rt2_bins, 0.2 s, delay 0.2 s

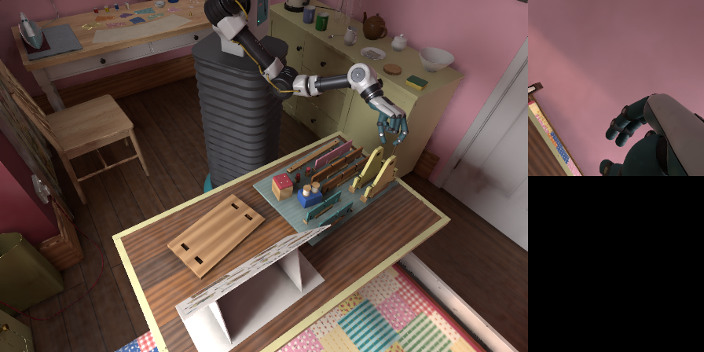R 675 -275 305, 27 -44 -86, 92 -15 36, 23, tips 15 28 124, 24 66 125, 6 66 125, -10 40 66, -22 39 59. Base. Camera 655 -1145 966, -29 61 -74, 89 46 3

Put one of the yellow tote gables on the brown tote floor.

0 124 140 115 148 138 121 195 128 128 128 128 128 128 128 128 128 128 128 128 128 128 128 128 128 128
